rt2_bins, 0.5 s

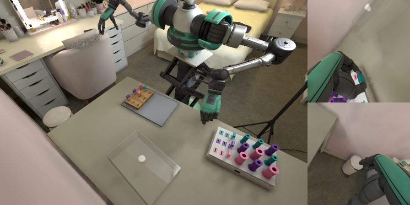R 382 -404 307, 0 0 -100, 100 0 0, 96, tips 15 -12 123, 21 106 124, 4 106 125, -13 107 122, -28 104 102. L 362 457 131, -3 20 -98, -95 -31 -3, 10, tips 16 -29 124, 16 -64 125, 7 -45 62, -10 -43 56, -22 -41 51. Base. Camera 823 643 719, -42 -54 -73, -78 63 -2

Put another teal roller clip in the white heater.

0 128 128 128 128 128 128 0 128 128 128 128 128 128 128 128 128 128 128 128 128 128 128 78 197 127 127 125 131 255 128 128 128 128 128 128 128 128 128 128 128 128 128 128 128 128 128 128
